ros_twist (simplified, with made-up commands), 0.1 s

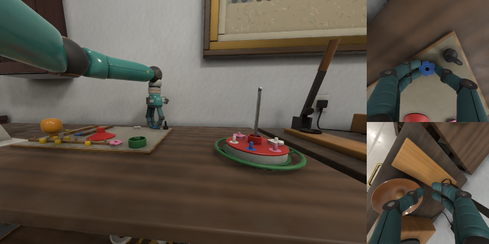R 694 -243 160, 25 31 -92, 37 85 39, 15, tips 0 -17 145, 12 16 147, -12 16 147. L 598 465 28, -2 1 -100, -21 -98 0, 27, tips 0 23 145, 12 -22 147, -12 -21 147. Base. Head 31 10. Camera 172 48 145, 84 51 -17, 52 -85 0

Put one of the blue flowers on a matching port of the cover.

right_twist: {linear: {x: 0.000, y: 0.000, z: 0.000}, angular: {x: 0.00, y: 0.00, z: 0.00}}
right_gripper: {position: 0.015}
right_thumb: {thumb_x: 0.000, thumb_y: 0.000, thumb_z: 0.000}
right_index: {index_x: 0.000, index_y: 0.000, index_z: 0.000}
right_middle: {middle_x: 0.000, middle_y: 0.000, middle_z: 0.000}
left_twist: {linear: {x: -0.046, y: -0.069, z: 0.065}, angular: {x: 0.00, y: 0.00, z: 0.09}}
left_gripper: {position: 0.013}
left_thumb: {thumb_x: 0.000, thumb_y: 0.000, thumb_z: 0.000}
left_index: {index_x: 0.000, index_y: 0.000, index_z: 0.000}
left_middle: {middle_x: 0.000, middle_y: 0.000, middle_z: 0.000}
cmd_vel: {linear: {x: 0.000, y: 0.000}, angular: {z: 0.00}}
head: {pan: 0.00, tilt: 0.00}
